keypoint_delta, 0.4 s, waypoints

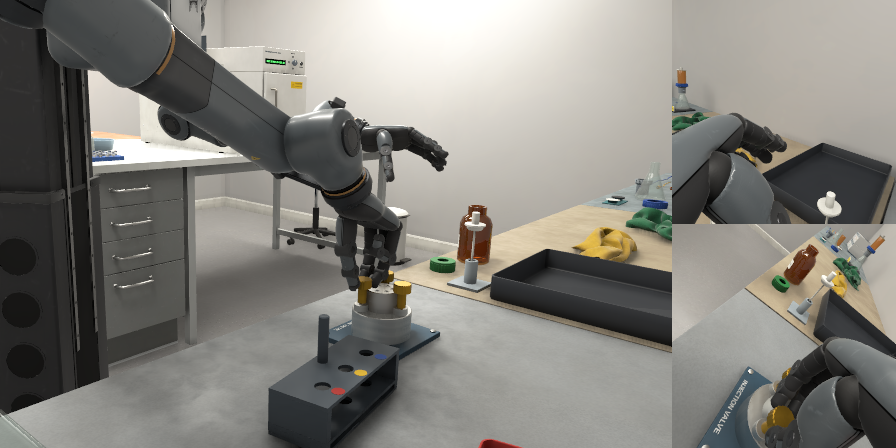R 45 243 770, -1 100 0, 67 1 74, 16, tips 16 31 123, 25 63 124, 6 64 124, -14 43 56. L 163 122 1129, 45 64 -63, -89 32 -31, 96, tips 17 13 122, 29 -106 123, 6 -107 125, -18 -107 121. Base. Camera 337, 1 21 98, 100 -4 0

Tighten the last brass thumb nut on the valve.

R501500501505501528499500475t503515496i500494498m500493498r500500500 L500500501 B500500500
